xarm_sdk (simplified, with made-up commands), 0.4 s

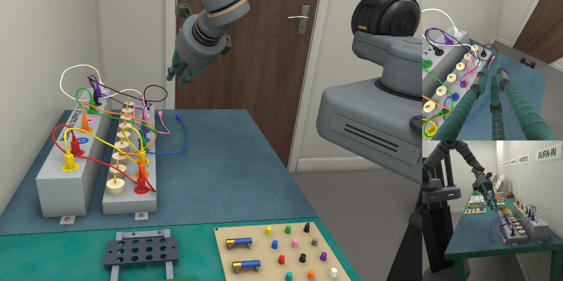R 542 244 165, 73 -8 -68, 46 -67 58, 22. Base. Camera -219 686 415, 72 -54 -44, -57 -82 6
arm.set_servo_cartesian([542.0, 244.0, 164.7, 139.5, -27.0, 55.9])
arm.set_gripper_position(143)
base.move(0.0, 0.0, 0.0)

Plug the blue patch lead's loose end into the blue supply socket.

arm.set_servo_cartesian([566.5, 205.1, 84.5, 118.8, -7.2, 72.2])
base.move(0.0, -0.1, 0.0)
